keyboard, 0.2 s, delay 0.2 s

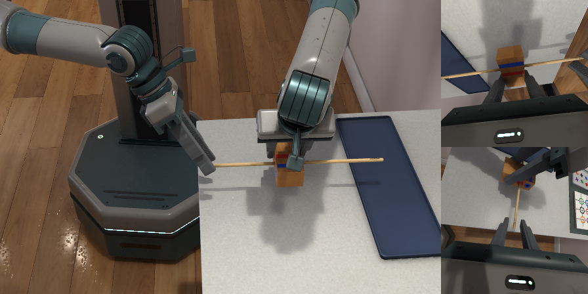R -39 748 792, 51 84 -20, 3 -25 -97, 33. L 115 752 827, -2 87 50, -100 0 -3, 50. Camera 822, -1 67 74, 100 2 0

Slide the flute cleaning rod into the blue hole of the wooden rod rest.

R> w1 x33 L> x10
